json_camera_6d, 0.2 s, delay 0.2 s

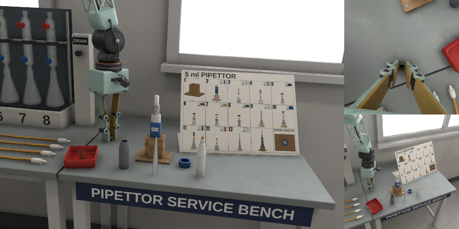R -231 72 1131, -5 96 29, -61 20 -77, 20. Base. Camera 430, 5 -96 -29
{"arm": {"position": [-0.231, 0.072, 1.131], "rotation": [0.794, 0.212, -0.569, -0.605, 0.201, -0.770], "gripper": 0.020}, "base": [0.000, 0.000, 0.000]}

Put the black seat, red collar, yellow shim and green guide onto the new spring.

{"arm": {"position": [-0.225, 0.028, 1.115], "rotation": [0.794, 0.212, -0.569, -0.605, 0.203, -0.770], "gripper": 0.013}, "base": [0.000, 0.000, 0.000]}
